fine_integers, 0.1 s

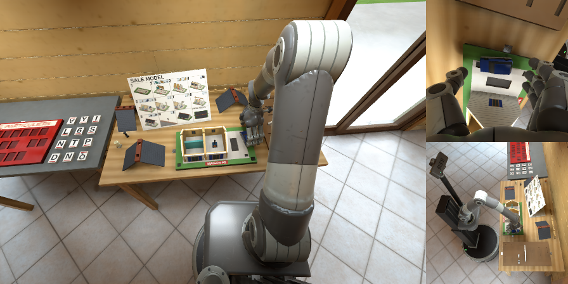R 562 -18 78, -3 0 -100, -96 -29 3, 125, tips 0 -76 176, 30 73 178, 0 73 178, -30 73 178. Base. Head 1 57. Camera 11 158 812, 55 1 -83, 2 -100 0
56162,-1753,7768,25067,-18618,-294,12525,0,-7573,17601,3034,7348,17813,0,7282,17847,-3034,7334,17793,0,0,0,231,9877

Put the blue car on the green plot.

56167,-1748,6858,25066,-18610,-301,11590,0,-6673,17601,3034,6548,17813,0,6582,17847,-3034,6434,17793,-11,-1,-1,231,9877
